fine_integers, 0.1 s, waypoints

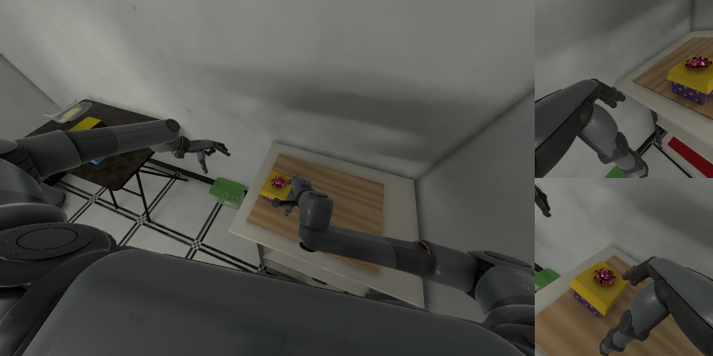R 419 -10 1034, 5 21 -98, 100 -2 5, 96, tips 17 -13 122, 29 105 124, 6 107 125, -13 40 67. L 545 318 999, -9 -34 -94, -85 52 -11, 96, tips 17 13 122, 29 -106 123, 6 -107 124, -13 -40 66. Base. Camera 119 14 1599, 54 10 -84, 19 -98 0
41904,-1042,103418,-21498,-21134,-2858,9600,1705,-1283,12169,2891,10453,12400,560,10717,12468,-1310,4019,6676,54516,31790,99867,13791,-25183,3752,9600,1710,1310,12151,2908,-10614,12343,560,-10665,12421,-1309,-4002,6645,0,0,0

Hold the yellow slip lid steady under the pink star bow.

done
